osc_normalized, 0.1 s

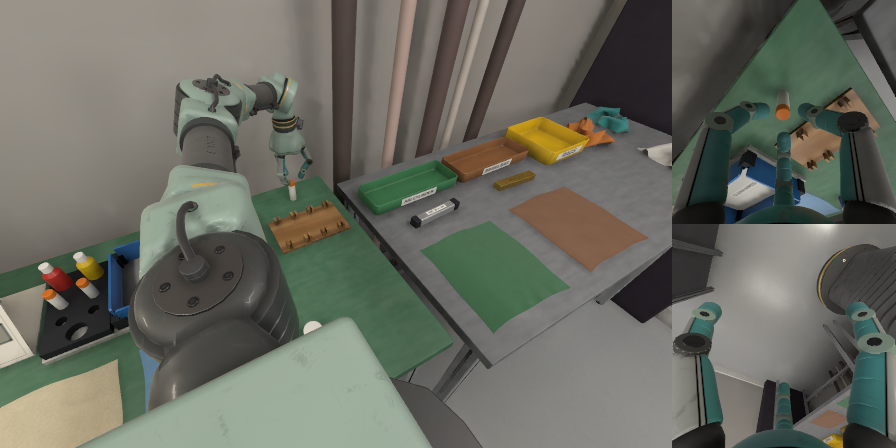R 265 -536 341, 0 0 -100, 0 100 0, 142, tips 0 -82 147, 71 41 147, -71 41 147. L 289 776 89, 0 0 -100, 96 -27 0, 38, tips 0 27 147, 23 -14 147, -23 -13 146. Base. Head 62 45. Camera 63 74 618, 33 62 -71, 88 -47 0

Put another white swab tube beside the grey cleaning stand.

[0.000, 0.000, 0.000, 0.000, 0.000, 0.000, -1.00, 0.000, 0.000, 0.000, 0.000, 0.000, 0.000, 0.000, 0.000, 0.000, -0.001, -0.001, -0.027, 0.000, 0.000, 0.000, 0.47, 0.000, 0.000, 0.000, 0.000, 0.000, 0.000, 0.000, 0.000, 0.000, 0.000, 0.000, 0.000, 0.000, 0.000]
